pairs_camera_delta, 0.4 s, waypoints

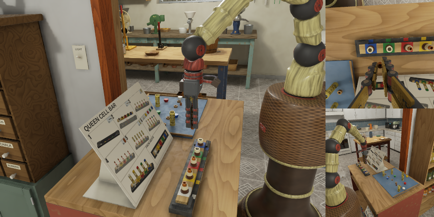R 113 52 936, 4 91 42, -31 41 -86, 10. Base. Camera 595, -4 -91 -42

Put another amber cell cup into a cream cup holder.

position x=+15 y=+42 z=-24 rotation rx=-0.5 ry=+0.1 rz=-0.1 grip=-3 | base forward=+0 left=+0 turn_left=+0.0
